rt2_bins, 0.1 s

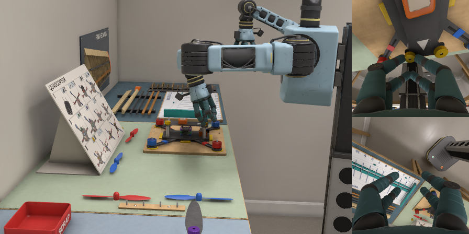R 326 -424 254, 0 0 -100, -70 71 0, 42, tips 19 -29 131, 19 29 131, -19 29 131, -19 -29 131. L 365 16 88, -37 0 -93, -1 -100 0, 14, tips 19 14 130, 19 -16 131, -19 -5 127, -19 5 127. Base. Camera 9 1534 509, 29 -92 -26, -95 -31 2

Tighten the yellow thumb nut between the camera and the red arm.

0 128 128 128 128 128 128 159 128 128 128 128 128 128 128 128 128 128 128 128 128 126 128 128 128 151 255 128 128 128 128 128 128 128 128 128 128 128 128 128 128 128
